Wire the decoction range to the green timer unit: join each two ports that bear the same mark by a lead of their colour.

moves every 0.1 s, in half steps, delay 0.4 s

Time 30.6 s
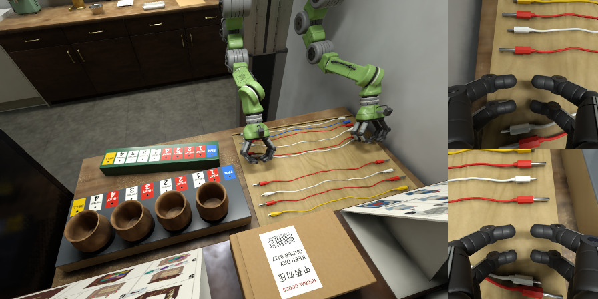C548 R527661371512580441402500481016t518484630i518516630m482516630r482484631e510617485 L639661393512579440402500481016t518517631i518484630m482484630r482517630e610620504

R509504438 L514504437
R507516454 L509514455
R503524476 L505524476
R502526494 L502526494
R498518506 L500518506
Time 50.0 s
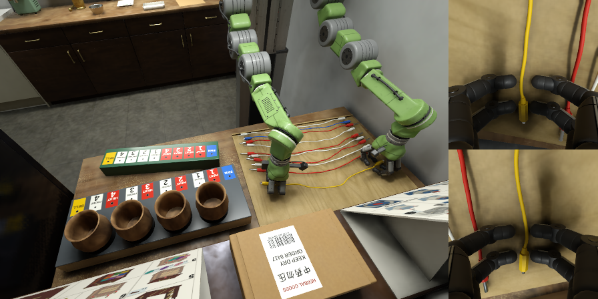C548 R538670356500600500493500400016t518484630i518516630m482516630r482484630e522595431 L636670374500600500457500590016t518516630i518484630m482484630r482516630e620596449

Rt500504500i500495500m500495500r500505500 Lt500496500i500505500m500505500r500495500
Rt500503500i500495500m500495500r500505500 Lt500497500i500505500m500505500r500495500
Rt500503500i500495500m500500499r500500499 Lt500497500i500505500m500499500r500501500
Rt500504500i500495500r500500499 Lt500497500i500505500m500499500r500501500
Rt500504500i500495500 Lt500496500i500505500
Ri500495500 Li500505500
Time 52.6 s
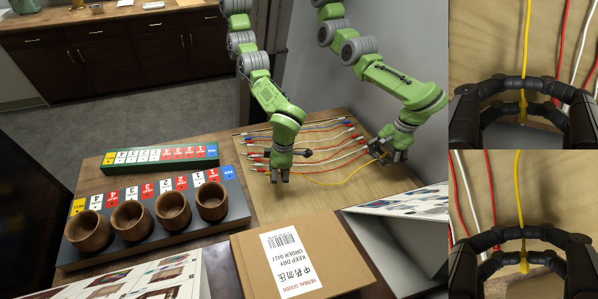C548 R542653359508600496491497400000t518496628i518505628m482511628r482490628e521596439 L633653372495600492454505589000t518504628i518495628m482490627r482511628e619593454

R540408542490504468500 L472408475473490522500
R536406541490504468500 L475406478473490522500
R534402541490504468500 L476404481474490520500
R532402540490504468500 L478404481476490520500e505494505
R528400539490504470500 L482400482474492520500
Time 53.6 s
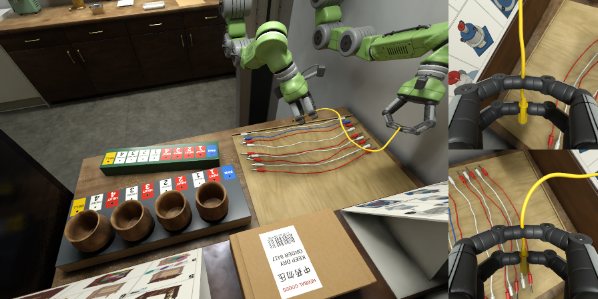C548 R562605380557578473477484404000t518496628i518505628m482511628r482490628e515594463 L617605358467577445433523571000t518504628i518495629m482490627r482511628e620587461

R505474512 L494474498493498504500
hold
L499498502
Re504540464
hold
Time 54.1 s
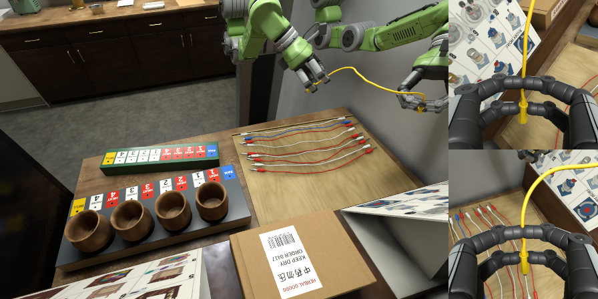C548 R567585387569564467472482406000t518496628i518505628m482511628r482490628e514595465 L615585355463563432427525563000t518504628i518495629m482490627r482511628e621585462

hold
hold
Re504540464 L499498504
Re504540464
Re504540464
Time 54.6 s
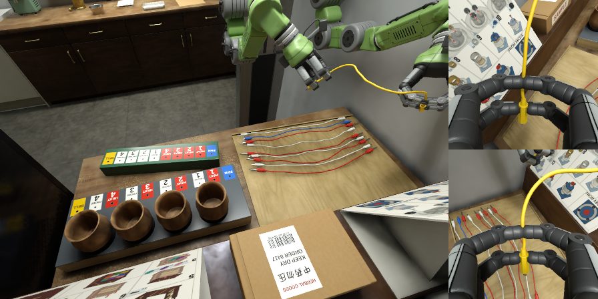C548 R567585387570564468472483406000t518496628i518505628m482511628r482490628e514595465 L615585354463562431426525563000t518504628i518495629m482490627r482511628e621585462

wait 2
B500497496
B501486483
B502472464
R485500500499500498500 B502459448
L474498497501500498500 B502451438
B502449437
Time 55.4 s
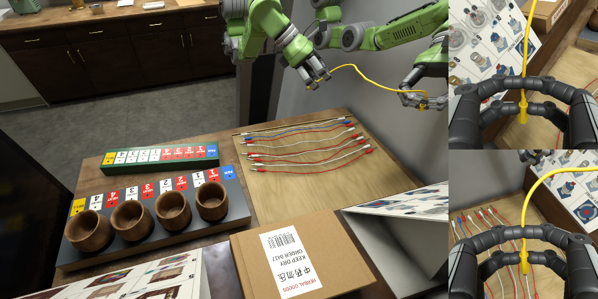C548 R566585387569564467471482406000t518496628i518505628m482511628r482490628e511595466 L613585354462562432427525563000t518504628i518495629m482490627r482511628e618585460

R495496505 B502454442
B501464454
B501477470
B501490486
B503490485
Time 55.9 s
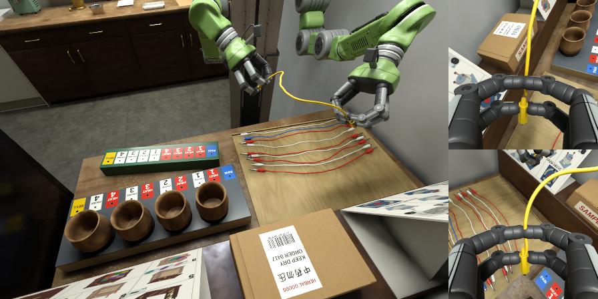C548 R512586382562563454453483413000t518496628i518505628m482511628r482490628e475595471 L552585340450563441441525577000t518504628i518495629m482490627r482511628e578585444

B508478471
B513462453
B515452442
B516448437
B515451440
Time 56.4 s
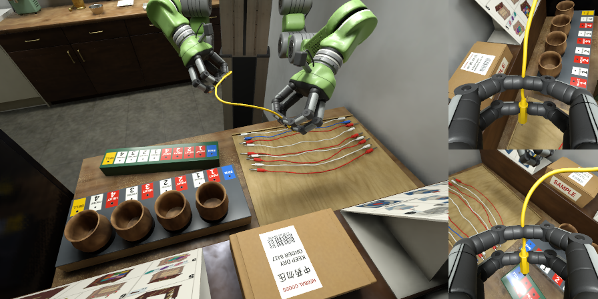C548 R492584385556564448445481418000t518496628i518505628m482511628r482490628e460595475 L528585339443562445448525582000t518504628i518495629m482490627r482511628e561585438

B512461451
B507475468
B503489486
B505492487
B513484473
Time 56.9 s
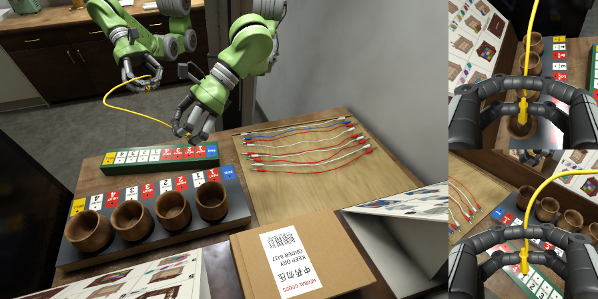C548 R432586389546563437429483432000t518496628i518505628m482511628r482490628e425595485 L458586337435563459467525591000t518504628i518495629m482490627r482511628e516585428

B521472454
B527462442
B529457436
B528458438
B523465448
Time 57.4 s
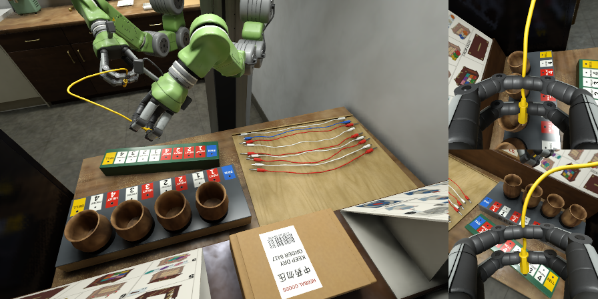C548 R419584394538564433424481438000t518496628i518505628m482511628r482490628e412595489 L440584340429561464474525593000t518504628i518495629m482490627r482511628e497585424

B516476464
B507490482
hold
hold
hold
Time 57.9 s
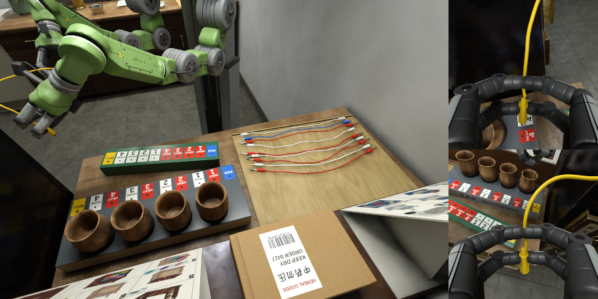C548 R362586408525563427412483455000t518496628i518505628m482511628r482490628e385595501 L371586351425563480495525597000t518504628i518495629m482490627r482511628e455585421

hold
hold
hold
hold
hold
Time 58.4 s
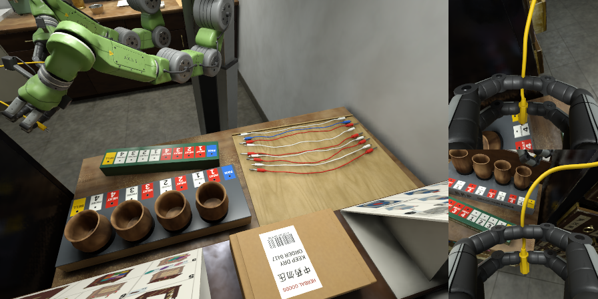C548 R364585409523564426412482457000t518496628i518505628m482511628r482490628e384595501 L372585351424562481496525597000t518504628i518495629m482490627r482511628e454585420

hold
hold
hold
hold
hold
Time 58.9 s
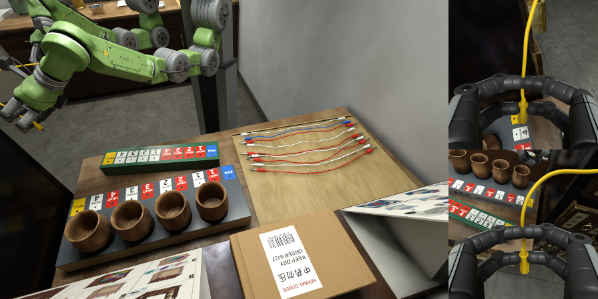C548 R362585409523564426412482457000t518496628i518505628m482511628r482490628e384595502 L370585352424562481497525597000t518504628i518495629m482490627r482511628e454585420

hold
hold
hold
hold
hold
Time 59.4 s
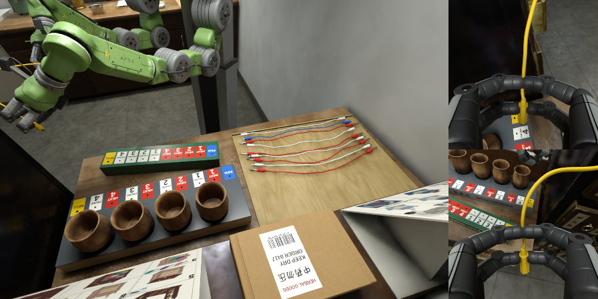C548 R362585409523564426412482457000t518496628i518505628m482511628r482490628e384595502 L370585352424562481497525597000t518504628i518495629m482490627r482511628e454585420

R507506496498502499500 L507504498499498502500
R515514490495502496500e505526495 L517512492501496504500e504504499
R529524479491504495500 L530526483502494509500
R540534468490508493500 L541536474503490513500
R554544457486510492500 L552546465501488517500
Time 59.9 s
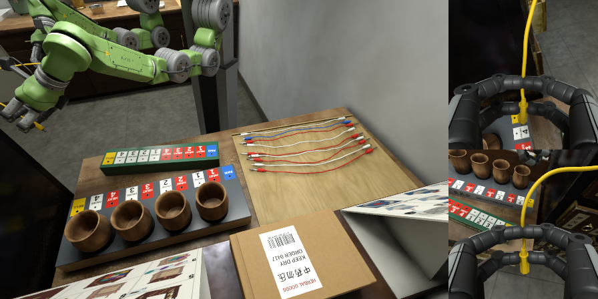C548 R362585409523564426411482457000t518496628i518505628m482511628r482490628e384596502 L370585352424562481496525597000t518504628i518495629m482490627r482511628e454586420

R559552452482510491500 L559554460503486519500
R559556452480510488500 L561558459502484521500
R554558455480512488500 L559560460502482521500
R544564462480512488500 L550564468502482523500
R535568472479512488500 L538566475503482526500
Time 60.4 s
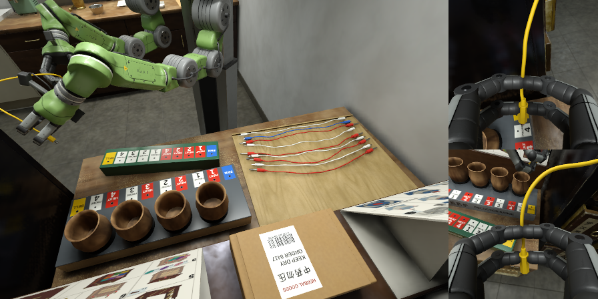C548 R371594400522555419408484464000t518496628i518505628m482511628r482490628e391608503 L380594345420554476486523596000t518504628i518495629m482490627r482511628e462596422

R521574485475514485500 L523572486503480526500
R510576494473516484500 L512576493503480528500
R501578502473516484500 L504578499503480528500
R497574503475514487500 L500576500503480528500
R497566495477512487500 L488566497501482525500
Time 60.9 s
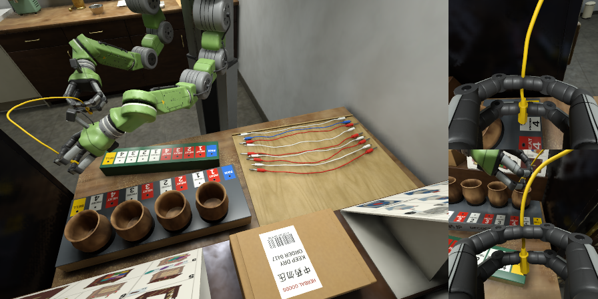C548 R383610389518538409403489476000t518496628i518505628m482511628r482490628e399623512 L392610335415538464467515593000t518504628i518495629m482490627r482511628e471611429

R499552481478510490500 L473554492500486523500
R499538466481508493500 L452538485497490518500
R500524456484504498500 L436526482496494513500
R503512453488502499500 L434512483495498511500
R504506457490500499500 L439506487494500507500
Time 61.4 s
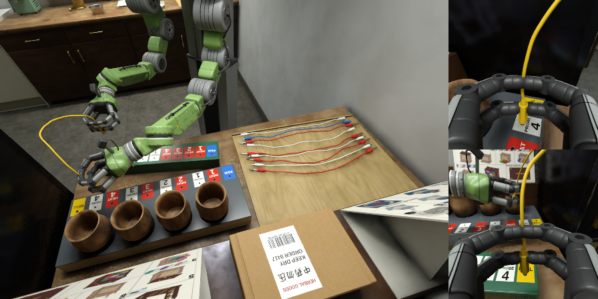C548 R383628388510516402401498490000t518496628i518505628m482511628r482490628e403633521 L392629334415518450450503586000t518504628i518495629m482490627r482511628e472624437

R504502470494500500500 L455500491495500505500
R503500482496500501500 L470498496497500503500
R502498492 L487498501
hold
L501498502
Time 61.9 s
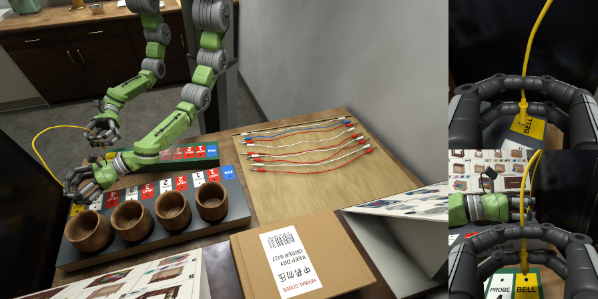C548 R384634376507504400400499493000t518496628i518505628m482511628r482490628e401636512 L376634328416508447447501585000t518504628i518495629m482490627r482511628e464625430

hold
hold
hold
R499498504 L497498503
Li500532469
R499498504
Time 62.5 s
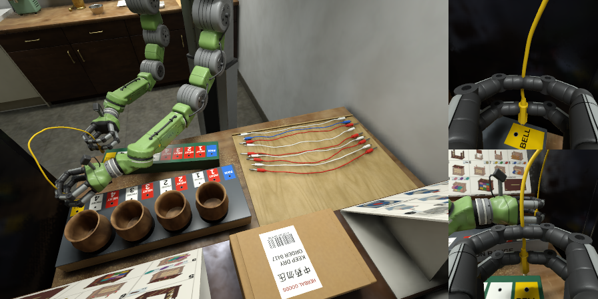C548 R384634374507503400400499493000t518496628i518505628m482511628r482490628e401636511 L374634328415506447447501585000t518504628i518495629m482490627r482511628e463624429

L499496502
hold
hold
hold
hold
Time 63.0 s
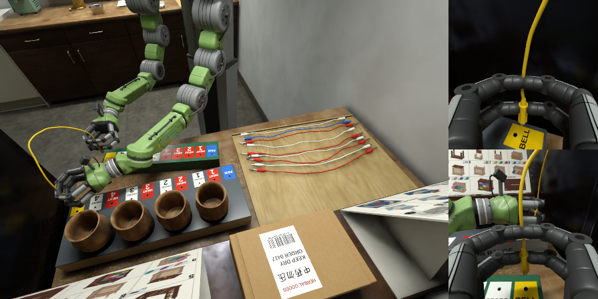C548 R384634375507503400400499493000t518496628i518505628m482511628r482490628e401636511 L373634328415506447447501585000t518504628i518495629m482490627r482511628e463624429

R500504500 L500504500
R501512498 L499512496
R499520496 L499520489
R500526494 L498524485499498502500
R500524494 L497520487
R501518496 L500516492
hold
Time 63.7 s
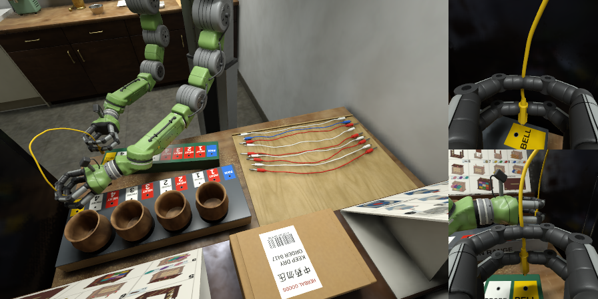C548 R384636374507503400400499493000t518496628i518505628m482511628r482490628e401637510 L373637326415507447447501585000t518504628i518495629m482490627r482511628e462624427

L501502502
hold
hold
hold
hold
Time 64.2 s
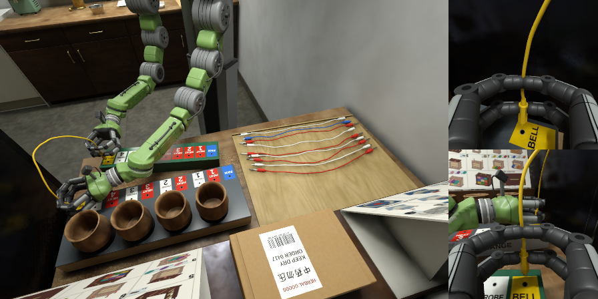C548 R384640372507503400400499493000t518496628i518505628m482511628r482490628e401638509 L373641324416506446446501584000t518504628i518495629m482490627r482511628e461624425

R499506504 L501504502
R498514506500502500500 L501510502499502498500
R499514504 L501512502
R501508502 L501508502
R501508502 L499506502
R501510504 L499508502
R499510504 L501510502
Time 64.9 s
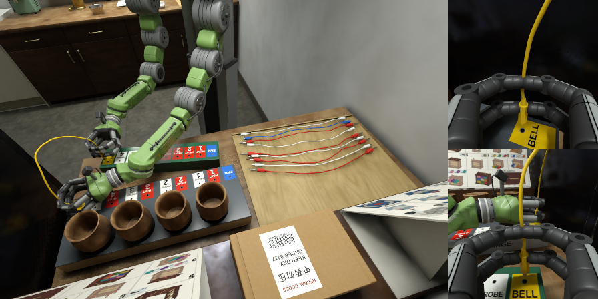C548 R383642373506503400400499494000t518496628i518505628m482511628r482490628e401639510 L373643324415506447447501585000t518504628i518495629m482490627r482511628e461624425

R499512504 L503512505
R499514502 L503512503502500499500r500467473
R499514502 L501514502503500497500t500479482
R499514502 Lm500532473
hold
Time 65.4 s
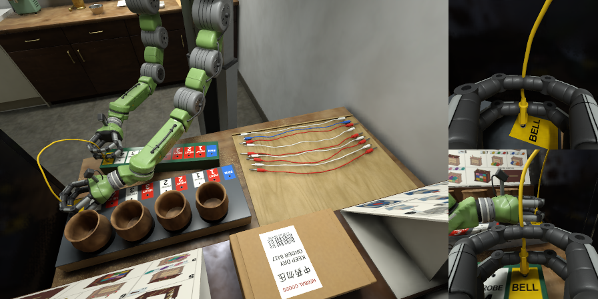C548 R383644373506503400400499494000t518496628i518505628m482511628r482490628e401640510 L373645324415506447447502585000t518504628i518495629m482490627r482511628e461625424

L501508502501500498500
hold
hold
hold
hold
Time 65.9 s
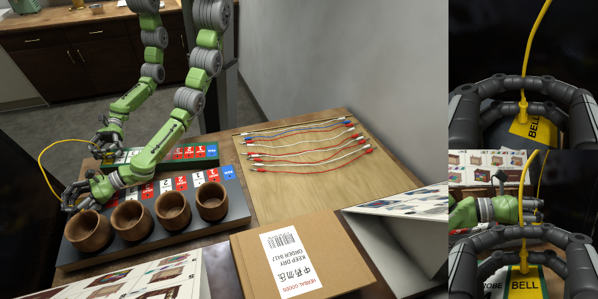C548 R383645373506502400400499494000t518496628i518505628m482511628r482490628e401640509 L373646324416508447447501585000t518504628i518495629m482490628r482511628e461624424

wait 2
R499520504 L502518501501500498500
R499530504 L502526501503500497500
R499536504 L501532502
R501540502501500498500m500468473 L499530502500500500500
R501530502 L499530502499500502500
R502532501500498500500 L499530502499500504500
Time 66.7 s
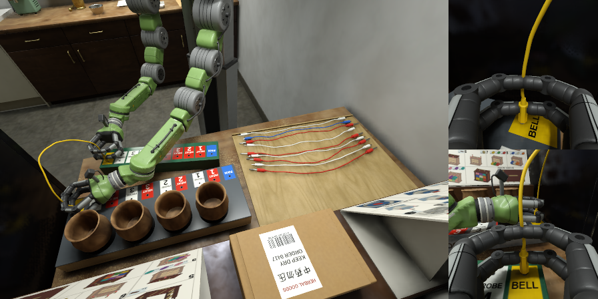C548 R383645373506502400400499494000t518496628i518505628m482511628r482490628e401640509 L373647324416508447447502585000t518504628i518495629m482490628r482511628e461624423

hold
hold
R500532500502500499500
hold
hold
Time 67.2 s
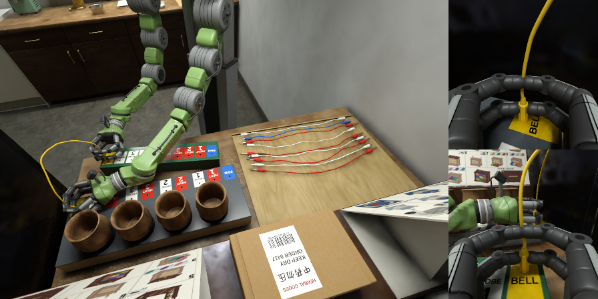C548 R383647373507499400400499493000t518496628i518505628m482511628r482490628e400641509 L373647324416505447447502585000t519504628i518495629m482490628r482511628e460625423

R502516501 L499514502
R502502501 L499500502
R500498500 L499496502
R501496502 L499494502
R501494502
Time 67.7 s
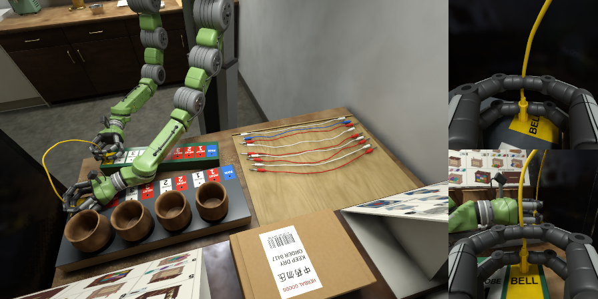C548 R383647373506499400400499494000t518496628i518505628m482511628r482490628e400641509 L373647324416505447447502585000t519504628i518495629m482490628r482511628e461625423

hold
hold
R502498501 Lt500479483i500532470m500532474r500468474
R502500501 Lt500488494i500523487m500523490r500476490
R501502502 L501496502t500516514i500491512m500494513r500505513
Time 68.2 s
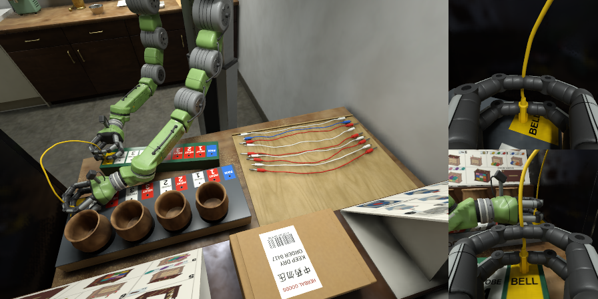C548 R383646373506501400400500494000t518496628i518505628m482511628r482490628e401641510 L373647324416507447447501585000t519504628i518495629m482490628r482511628e461625424

R499506502 L503498503t500536517i500464516m500472516r500527516
R500508500 L510498507t500542513i500458512m500462514r500537514
L524500517t500529505i500463506r500531507
R501508502 L546498528t500510501i500484502m500486502r500514502
L566496533501500498500i500496501r500503500
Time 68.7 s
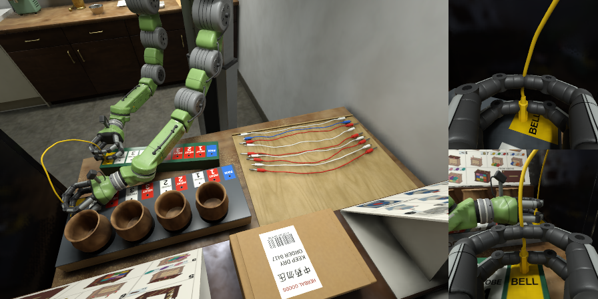C548 R383646373506500400400499494000t518496628i518505628m482511628r482490628e401641510 L374647325416506447447501585002t518511637i518492636m482488636r482514636e462626425

L581498535503500497500
L587496537505500497500i500502500
L590492534505500495500
L591484532504502495500
L590474527504502493500
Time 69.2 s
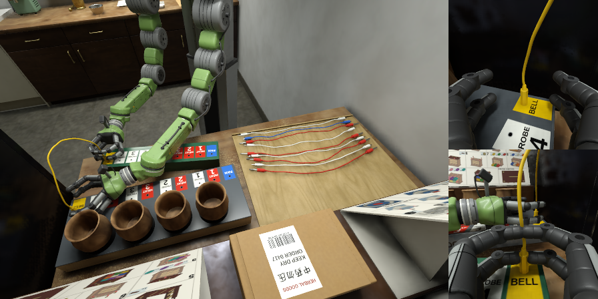C548 R383647373507500400400499493000t518496628i518505628m482511628r482490628e401641510 L385646330416508447447501585078t518546647i518452647m482453647r482547647e470631435

L587470522507500491500
L570470518505500491500
L551478512504500493500
L527488506
hold
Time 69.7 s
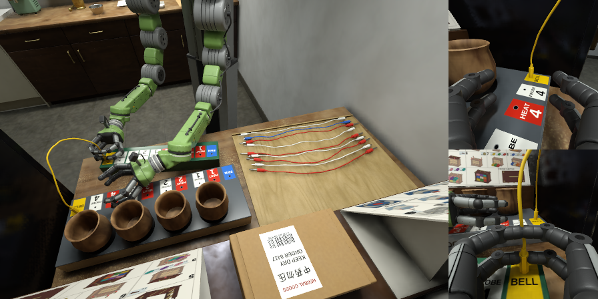C548 R383647373507500400400499493000t518496628i518505628m482511628r482490628e401641510 L408642338416514447447500585076t518546647i518454647m482453647r482546647e480634447

hold
hold
L499498502
Ri500468470m500468474r500532474 L499496502
Rt500513494i500477488m500477490r500523490 L499488502499502498500
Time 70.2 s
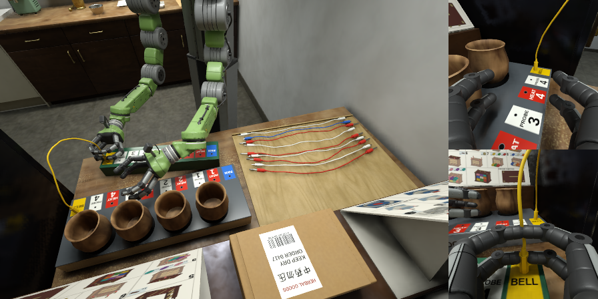C548 R383647373507500400400499493000t518496628i518505628m482511628r482490628e401641510 L417639340417519448447500585076t518546647i518454647m482453647r482546647e482633449

R501506502t500485514i500509512m500505513r500494513 L499478502500506494500
R501504502t500465517i500536517m500527517r500472517 L498462501499510489500
R501500502t500458513i500543513m500537514r500462514 L498448499497512487500
R500492515i500539506m500532507r500468507 L498440499496512484500
R498490537500500500500t500489501i500516501m500514502r500486502 L499436504497514482500
R497482562504500501500t500499500i500503500m500503500r500497500 L498428508497514481500
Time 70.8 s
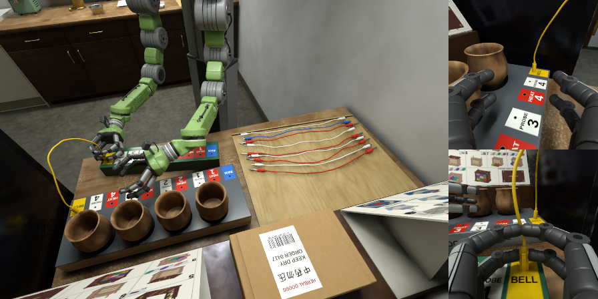C548 R383647374507501400400499493017t518481642i518514641m482518640r482482640e401641510 L417634341416522451450503587076t518546647i518454647m482453647r482546647e482631447

R497472578508500500500 L498424508497516481500
R495460584513500499500 L493422509497516481500
R495450577516498502500e517484557 L487424511498516479500
R497432553521492506500e508482525 L469434522497516481500
R501414527524488511500e502488501 L453442533497514482500e474464474
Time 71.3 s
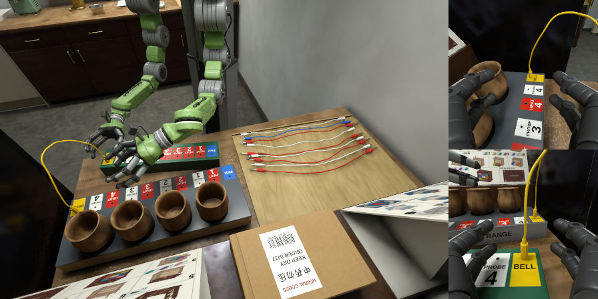C548 R383644384506504400400499493077t518454647i518547647m482546647r482453647e403641520 L416618341415534460462512592076t518546647i518454647m482453647r482546647e481623438

R502400507525486513500 L441450541498514485500
R502396501527484516500 L435452548498512485500
R498390501529484516500 L436452551498512485500
R493398509527484516500 L438456549497512487500
R475410522525486515500 L446460543497510489500
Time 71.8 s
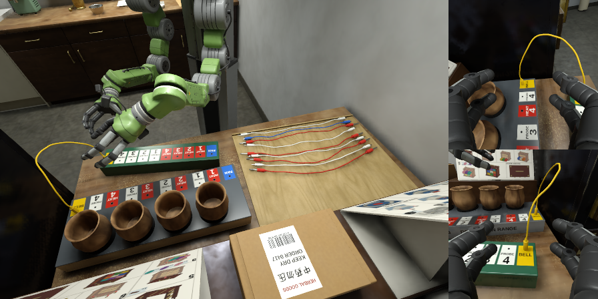C548 R383626396512523403401494486077t518454647i518547647m482546647r482454647e404636524 L407602347417548471478520595076t518546647i518454647m482453647r482546647e476612430

R457428534521486512500 L454468537498508491500
R439442545518488509500 L460474532500506492500
R427452552516490509500 L463478529500506494500
R422454557516492511500 L465480528498506493500
R421454559516492511500 L467480528497504495500
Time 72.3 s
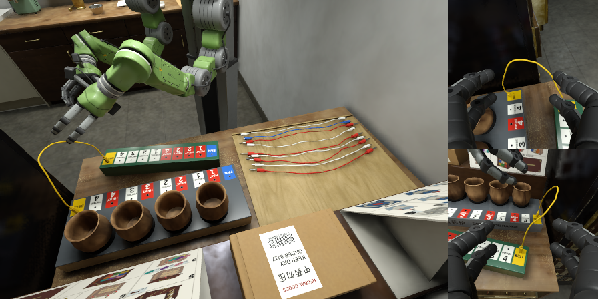C548 R378602399520545413405486471077t518454647i518547647m482546647r482454647e394622507 L392592359421556477489524597076t518546647i518454647m482453647r482546647e467604429

R424456557514492508500 L470480527499504496500
R427458554512492508500 L472482525500504494500
R442466542510494507500 L478486519499504496500
R461476528509496505500 L484490514499504498500
R483488516
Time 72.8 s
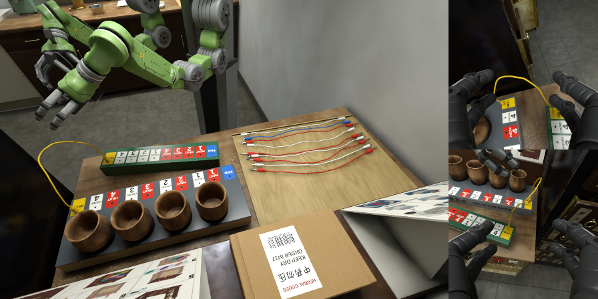C548 R358590414522558422409483461077t518454647i518547647m482546647r482454647e381607503 L383587365423561480494525597076t518546647i518454647m482453647r482546647e461599429

hold
R504498501499500502500
L503498503
hold
R501500502
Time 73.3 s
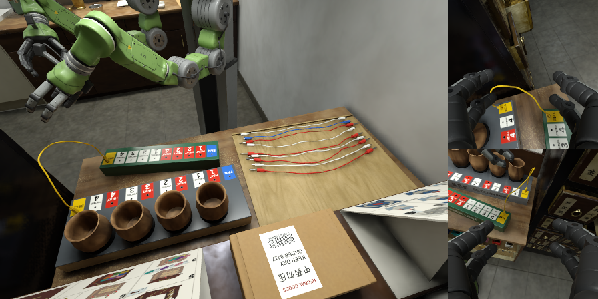C548 R348585420523564426411483457077t518454647i518547647m482546647r482454647e376599503 L379585368424563482498526597076t518546647i518454647m482453647r482546647e458597429

hold
B498503504
B492511518
B483523536
B474534553
B469540562
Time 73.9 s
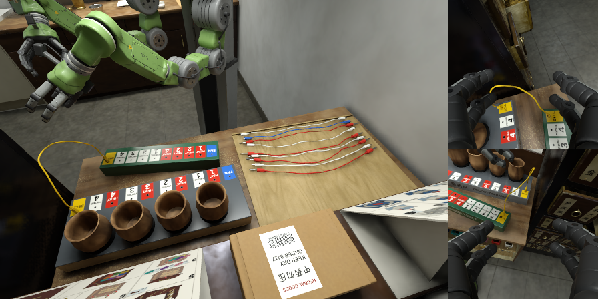C548 R349585420523563426411482457077t518454647i518547647m482546647r482454647e376599503 L379585368424562481497526597076t518546647i518454647m482453647r482546647e459597429

B467541564
B471537558
B477529546
L478500504501500498500 B487517528
B494508513
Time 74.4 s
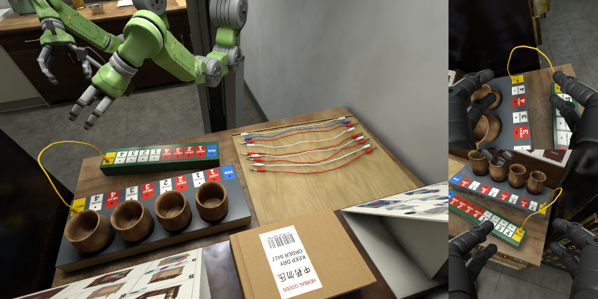C548 R385585404534564431420482443077t518454647i518547647m482546647r482454647e402599490 L424585358428562469482525595076t518546647i518454647m482453647r482546647e497597432

B496510515
B492522531
B487536549
B482546560
B480549563
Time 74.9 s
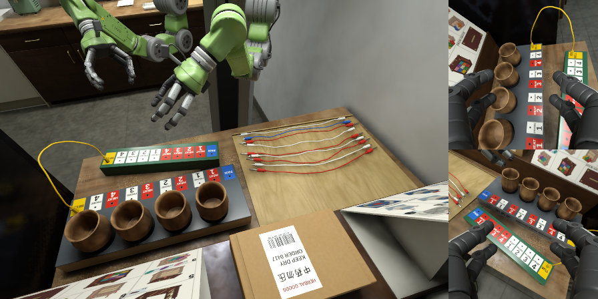C548 R413585398542563435427482434077t518454647i518547647m482546647r482454647e416599484 L457585356432562461470525592076t518546647i518454647m482453647r482546647e517596436

B481545559
B485536548
B491523532
B497510515
B499509513
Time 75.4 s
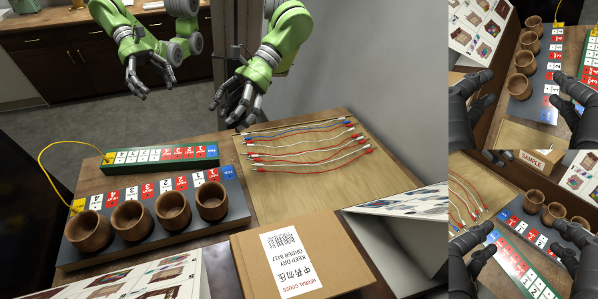C548 R463585386554564445441482421077t518454647i518547647m482546647r482454647e449599472 L514585353441562449453525585076t518546647i518454647m482453647r482546647e558597446

B499520526
B497535544
B495547556
B494552562
B495550560
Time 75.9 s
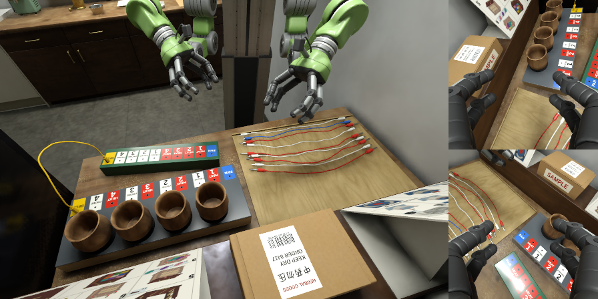C548 R481586383560563450448483416077t518454647i518547647m482546647r482454647e464599467 L535585356447563444446526580076t518546647i518454647m482453647r482546647e574596451

B496541550
B497529535
B498513517
hold
hold
